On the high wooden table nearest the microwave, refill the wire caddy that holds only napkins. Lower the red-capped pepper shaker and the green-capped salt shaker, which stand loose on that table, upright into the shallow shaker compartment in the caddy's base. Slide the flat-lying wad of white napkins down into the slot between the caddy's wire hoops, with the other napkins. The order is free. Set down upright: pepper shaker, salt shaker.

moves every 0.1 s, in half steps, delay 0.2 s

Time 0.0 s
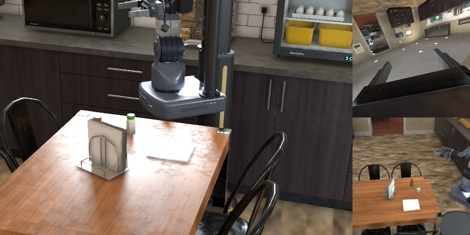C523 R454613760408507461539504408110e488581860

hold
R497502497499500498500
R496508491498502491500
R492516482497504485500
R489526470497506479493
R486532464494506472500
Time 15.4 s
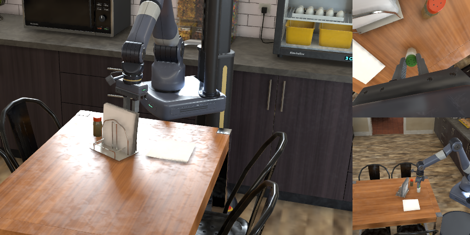C523 R464696711496600496423500564027e483592782

R500486502
R494470499
R477452492
R457440483
R440434477
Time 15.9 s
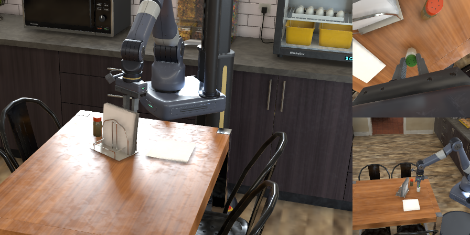C523 R463693710496600496423499564027e483591783

R427434472
R421440469
R421450462500502500500
R422476450
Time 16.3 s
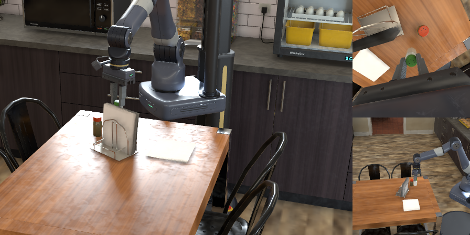C523 R449679704496600496423500564027e477594782

R427506443498500500500
R446536444
R466550453
R484546465
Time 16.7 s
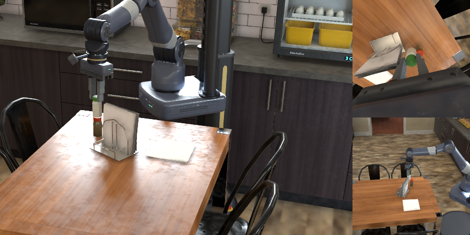C523 R433676693497600496424500565027e468606770

R493530480
R498514493
R500502500500500500500
hold
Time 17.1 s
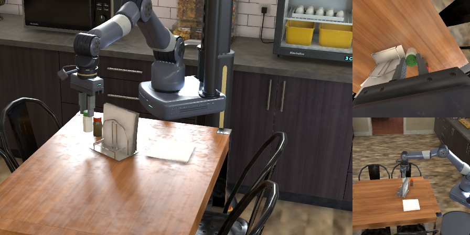C523 R429685686497600496424500565027e465613765

hold
R501498502
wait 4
R512498495
R524498485
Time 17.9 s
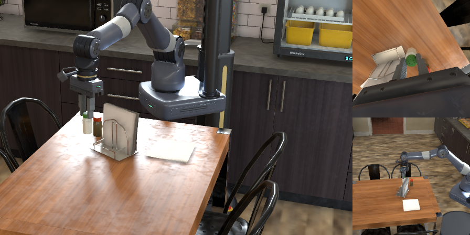C523 R429685686497600496424500565027e465613765

R542498471
R553500459
R561500453
R563500452500498502500
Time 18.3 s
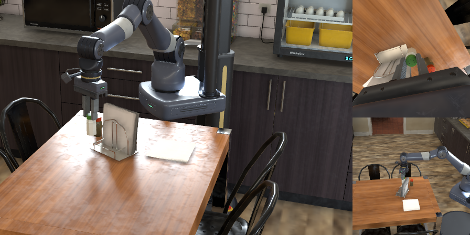C523 R436685681497600496424500565027e469617761

R563500452
R558502455
R542512469
R525524483
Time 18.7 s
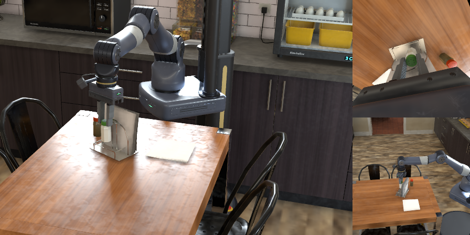C523 R449686670496600496423499564027e475625753

R509528496
R502528500
R500524502
R499518504
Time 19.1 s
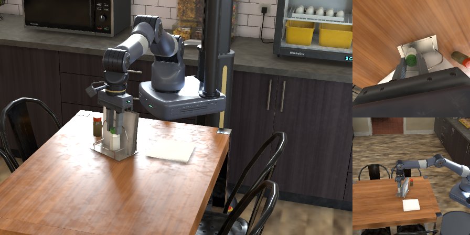C523 R454691667496600496423500564027e476628751

R501508504
hold
hold
R501500502500500500510
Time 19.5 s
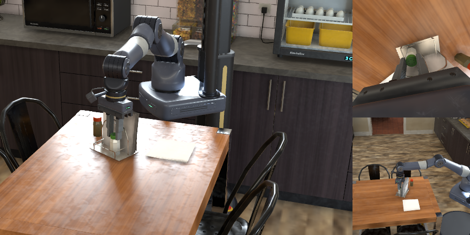C523 R454695667496600496423500564027e476629751

R500500502500500500508
hold
hold
hold
hold
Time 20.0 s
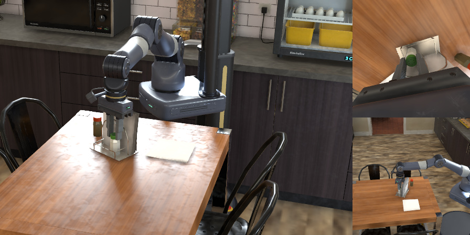C523 R454695667496600496423500564027e476629751

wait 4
R501490502
R501478502
R499462504
R497446505
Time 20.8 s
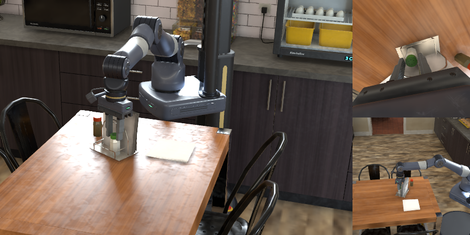C523 R454694667496600496423500564035e476629751

R479446518
R449464539
R425480556
R417486562
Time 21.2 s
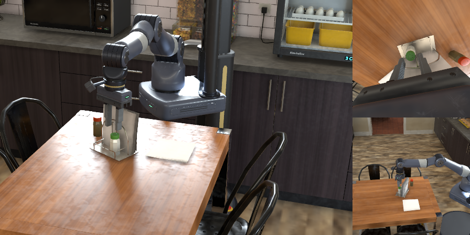C523 R451684669496600496423500564035e473624755

R422490566
R429494571
R454502577500500500507
R494514585
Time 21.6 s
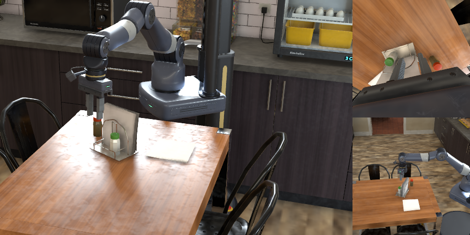C523 R433682682496600496423500564035e466614764

R525524582500500500511
R538530573
R532532553
R518530527
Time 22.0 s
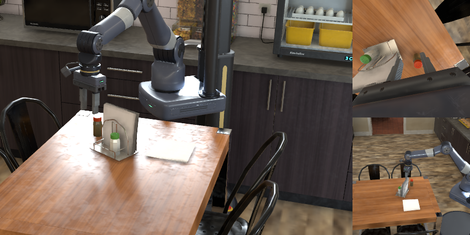C523 R432686699497600496423500564047e469601776

R508522510
hold
hold
hold
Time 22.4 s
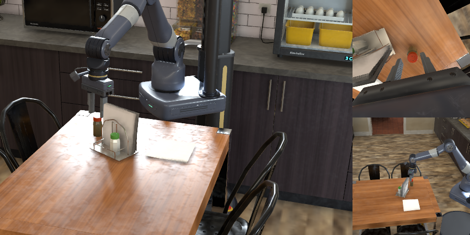C523 R436692704496600496423500564047e470599777

R499508504500500500494
R497516505
R497520505
R499518504
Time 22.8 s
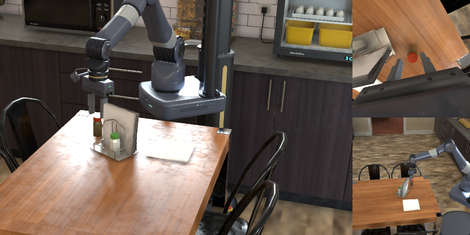C523 R436693704497600496423500564041e470600776

R499510504
hold
hold
R502498500500500500482
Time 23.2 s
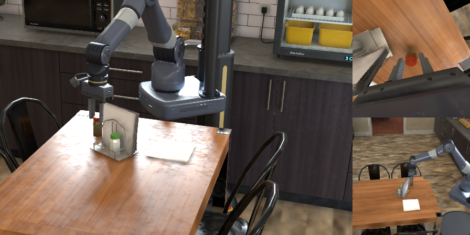C523 R435697705497600496423500564041e469600776

hold
hold
hold
hold
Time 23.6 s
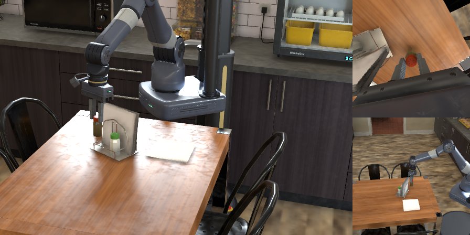C523 R435697704497600496423500564028e469601776

hold
R500486502
R497472497
R488460474
R479458452
R472466438
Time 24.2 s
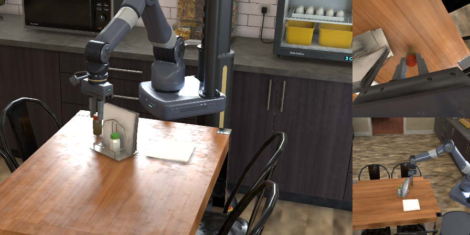C523 R435694704497600496423500564027e469600776

R470474437
R477482451
R485486470498502500500
R493492486
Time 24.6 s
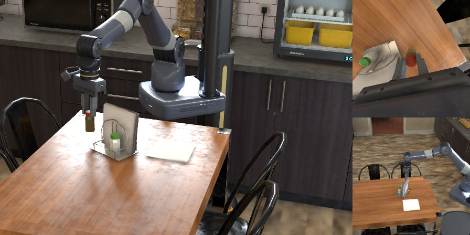C523 R429686690497600497423500564027e465611767

hold
hold
R501496502
R502496500
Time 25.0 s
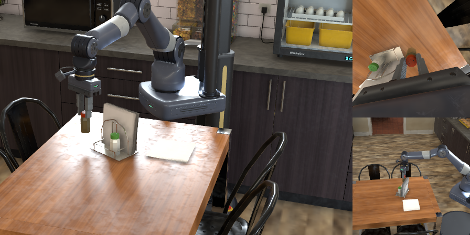C523 R428685687497600496424500565027e464613765

R512498495
R522500485
R540500473500498500500
R552500463
R559500459
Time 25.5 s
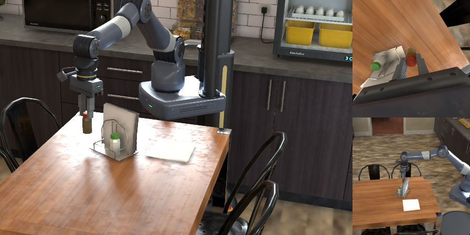C523 R430685685497600496424500565027e465614764

R557504460
R542514471500500502500
R522524487
R509530496
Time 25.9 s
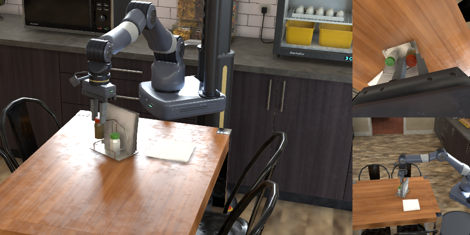C523 R443687676497600496423500564027e471619758

R502528500
R501522504
R501516504
hold
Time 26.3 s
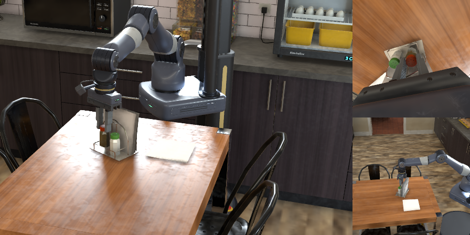C523 R445692674496600496423500564027e472621757

R500500502
hold
hold
hold
R501498502500500500510
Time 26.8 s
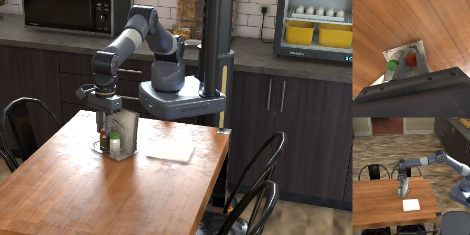C523 R445695675496600496423500564027e472621757

R501498502500500500508
hold
hold
hold
hold
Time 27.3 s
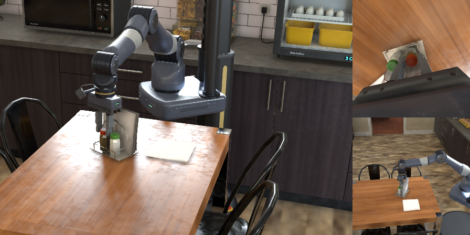C523 R445695675496600496423500564035e472621757

R500496502
R500486502500500500503
R500472502
R502454500500498500500
R508442494498496501500
R532450471493488504500
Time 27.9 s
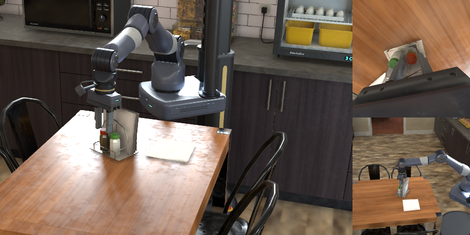C523 R445689674496600496423500564038e472621757

R556462446486480507500
R568474432484476506500
R568476430484474508500
R573480429484474508500
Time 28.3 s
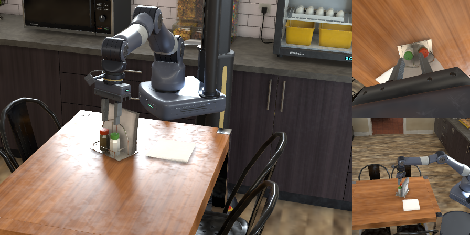C523 R455681664494599487415501553038e477622754

R576484432482474508500
R579500445484476508500
R582516460486478507504
R580540484488484505500
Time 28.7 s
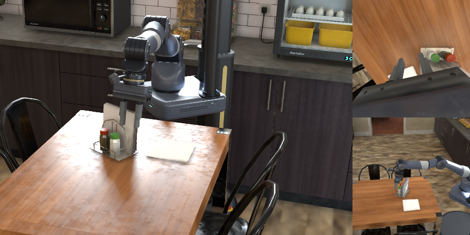C523 R471678650491596474407501536038e486628750

R571558511493490504511
R565566530496494501500
R555570536
R544568531498498500500
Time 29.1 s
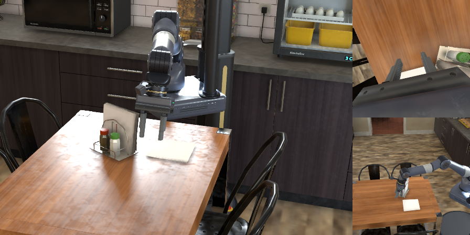C523 R486688650491594468404500528050e492623752

R531562524
R515548514
R506534508
R501516502
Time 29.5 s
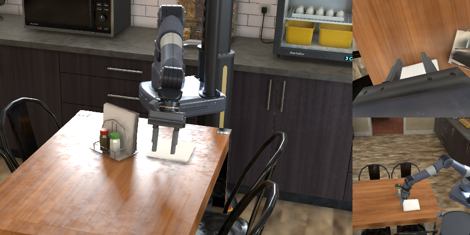C523 R494704655491594467404500527050e497619754

hold
hold
hold
hold
hold
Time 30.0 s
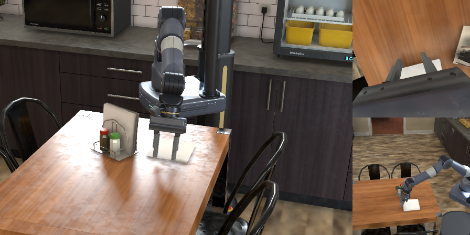C523 R494706655491594467404500527050e497620754

R498498501
hold
hold
hold
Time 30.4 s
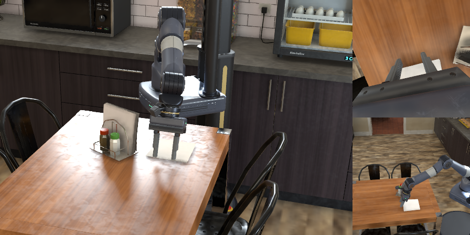C523 R494706655491594467404501527050e497620754

hold
R500502500
R500506500
R500508500
R500510502
R500510502
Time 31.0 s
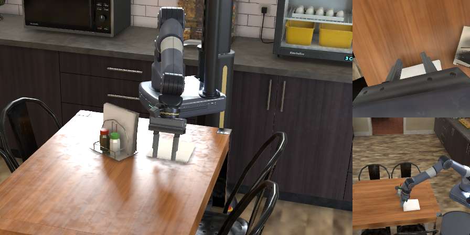C523 R494707655491594467404501527050e497621753

R500510502
R500510502
R500510502
R500498502
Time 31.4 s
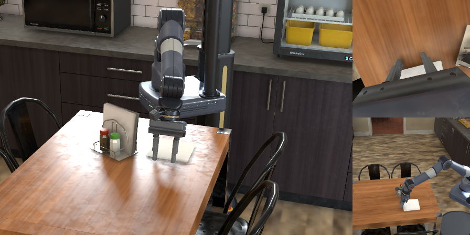C523 R494709655491594467404501527050e497622753

hold
hold
hold
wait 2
R502496511
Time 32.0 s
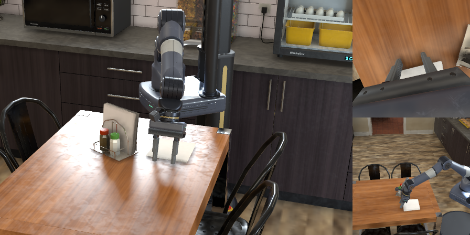C523 R494710655491594467404500527050e497622752

R504494519
R506494528500498502500
R504498536
R500498549
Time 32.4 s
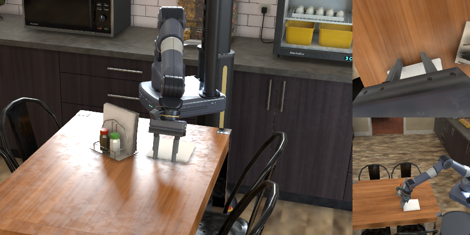C523 R494709657491594467404500527050e497620754

R497498561
R496498569500498500500
R495498571
R495498571
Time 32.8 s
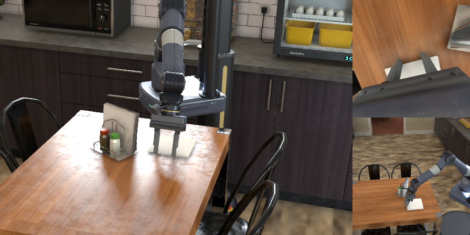C523 R494709668491594467403500526050e497612759

R498498569
R498500569
R497500571500498500500
R495498571
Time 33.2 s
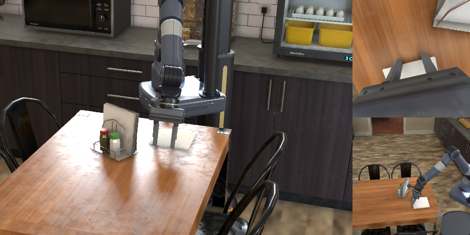C523 R493709685491594466403500525050e497600770

R496498569
R498500565
R500500560
R502498552
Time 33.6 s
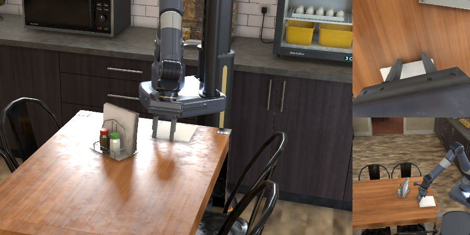C523 R492709698491594466403500524050e496595776

R504498542502498500500
R504500534
R504500526
R503500515
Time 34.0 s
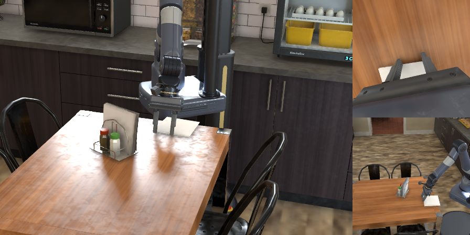C523 R493709709491594466403499523050e496590784

hold
hold
hold
hold
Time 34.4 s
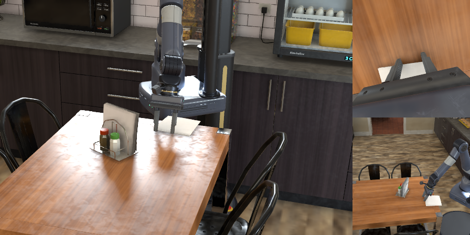C523 R493710711491594467403499523050e497590784

R500484500499500498497
R498472501499502496500
R495474511497504489500
R496484524493506478500
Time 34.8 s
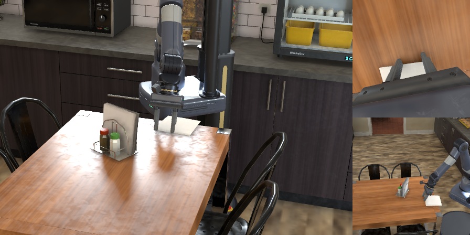C523 R493707711493594466403501524047e496588786

R496490534491506471500
R493490537489508469500
R492492539490508467500
R495494538490508467500
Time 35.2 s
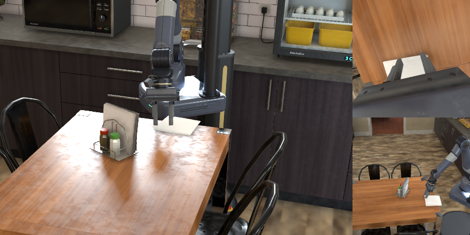C523 R492704717509592461406521528047e492585793

R495492538490508467500
R495492538490508467500
R495492538488508466500
R495490538488508466500
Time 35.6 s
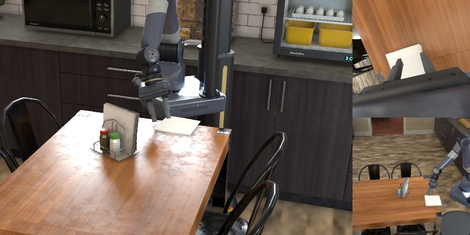C523 R491703725529584453416546530047e486584798

R495488538489508469500
R495490538490508467500
R497494538490508467500
R501496537490508467500
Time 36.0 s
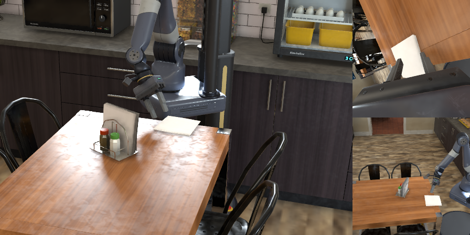C523 R489701733545570445433567530047e479584799

R505498538487508468500
R509502539488508466492
R513506540490508467500
R517508541490506467484
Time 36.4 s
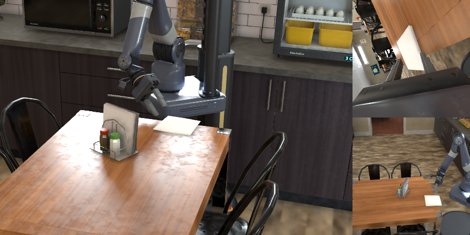C523 R490701741557552436453584527045e469588795

R520510538489506470500
R519512533490506473500
R515508524495504480500
R510504517497504487500
